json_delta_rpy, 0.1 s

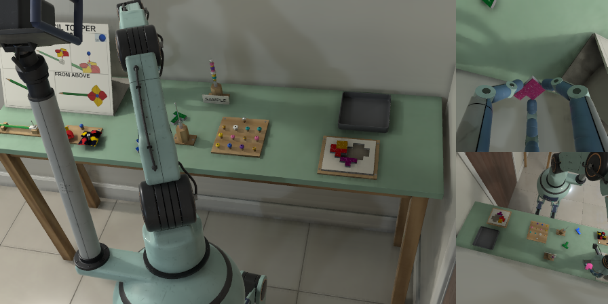R 573 304 106, 15 9 -98, 15 98 12, 36, tips 0 -25 146, 23 13 146, -22 13 147. Base. Camera -732 -447 1239, 63 25 -73, 24 -96 -12

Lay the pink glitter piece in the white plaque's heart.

{"arm": {"position": {"x": -8.4, "y": -21.7, "z": 10.0}, "rotation": {"roll": 4.1, "pitch": -3.1, "yaw": -7.4}, "grip": 0.24}}
